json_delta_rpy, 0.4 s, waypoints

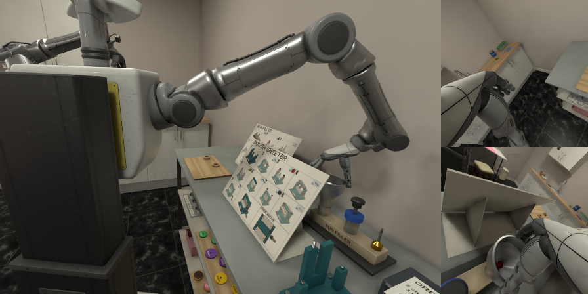R 183 -731 185, 0 -2 -100, 47 88 -2, 94, tips 9 -7 134, 25 103 135, 6 103 135, -11 97 131. L 592 248 522, 0 0 -100, -100 0 0, 104, tips 9 10 133, 25 -112 135, 7 -113 135, -11 -113 131. Base. Camera -494 -376 491, 96 6 -29, 7 -100 4

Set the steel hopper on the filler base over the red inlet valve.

{"right": {"position": {"x": 0.7, "y": -0.1, "z": 0.7}, "grip": 0.90, "thumb": {"thumb_x": -0.1, "thumb_y": -0.7, "thumb_z": -1.2}, "index": {"index_x": 0.1, "index_y": 0.8, "index_z": 0.1}, "middle": {"middle_x": 0.0, "middle_y": 0.8, "middle_z": -0.1}, "ring": {"ring_x": 0.0, "ring_y": 0.9, "ring_z": 0.0}}, "left": {"position": {"x": 0.1, "y": -0.1, "z": -0.1}, "rotation": {"roll": -0.1, "pitch": 0.0, "yaw": 0.0}}}
